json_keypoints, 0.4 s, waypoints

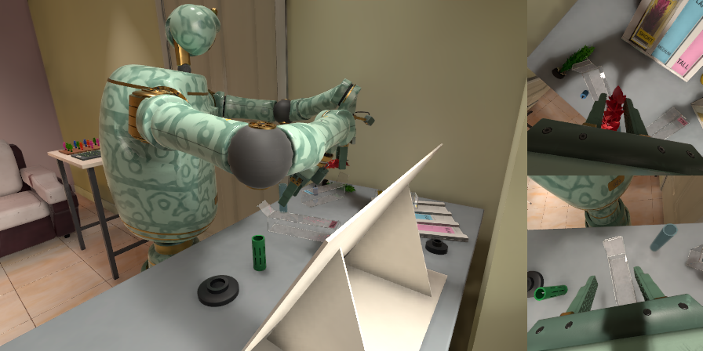R 378 -172 906, -47 24 -85, 46 89 0, 65. L 557 9 934, -4 0 -100, -2 -100 0, 30. Base. Camera 318 -856 1178, -1 95 -30, 100 -1 -4
{"right": {"points": [434.1, -201.4, 1008.3, 358.5, -209.8, 906.3, 397.8, -134.6, 906.2]}, "left": {"points": [560.9, 8.4, 1053.9, 556.2, -16.5, 933.9, 557.2, 34.0, 934.0]}, "base": [0.0, 0.0, 0.000]}

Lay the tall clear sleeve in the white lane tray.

{"right": {"points": [434.1, -202.7, 979.8, 358.9, -211.4, 877.4, 398.6, -136.3, 877.2]}, "left": {"points": [561.2, 8.7, 1053.9, 555.9, -15.4, 934.0, 556.8, 32.9, 933.9]}, "base": [0.2, 0.0, 0.001]}
